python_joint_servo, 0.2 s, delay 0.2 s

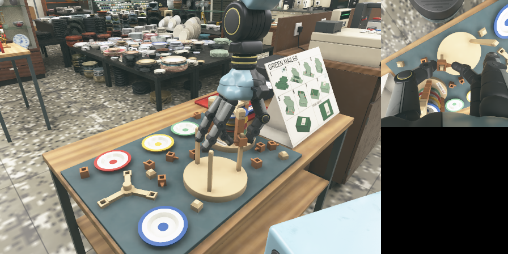R joints 10 33 14 123 -9 33 -74, 560 30 143, -13 4 -99, 10 100 3, 32, tips 0 -28 176, 30 102 174, 0 27 178, -30 100 174. Torso joints 535. Camera 54 342 480, 83 -29 -47, -33 -94 0
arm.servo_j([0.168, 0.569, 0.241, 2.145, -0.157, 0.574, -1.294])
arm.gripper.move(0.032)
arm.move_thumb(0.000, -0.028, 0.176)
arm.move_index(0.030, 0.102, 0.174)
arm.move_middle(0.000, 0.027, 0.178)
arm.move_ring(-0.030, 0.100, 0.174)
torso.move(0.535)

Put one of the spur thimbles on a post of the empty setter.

arm.servo_j([0.132, 0.708, 0.197, 2.135, -0.201, 0.445, -1.262])
arm.gripper.move(0.031)
arm.move_thumb(0.000, -0.029, 0.176)
arm.move_index(0.030, 0.103, 0.174)
arm.move_middle(0.000, 0.028, 0.178)
arm.move_ring(-0.030, 0.101, 0.174)
